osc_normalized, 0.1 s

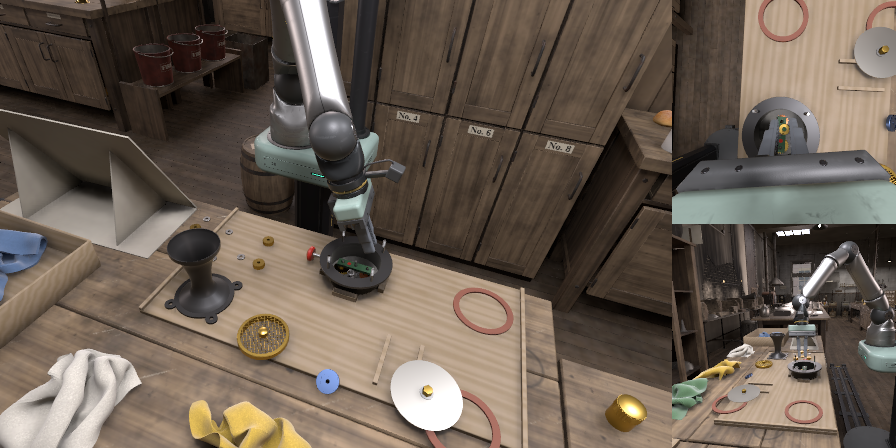R 446 347 115, -5 37 -93, 99 15 1, 14. Camera 1011 461 610, -74 -24 -62, -36 93 6

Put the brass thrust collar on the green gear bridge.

[-0.009, -0.026, -0.080, 0.003, 0.002, 0.008, 0.99]
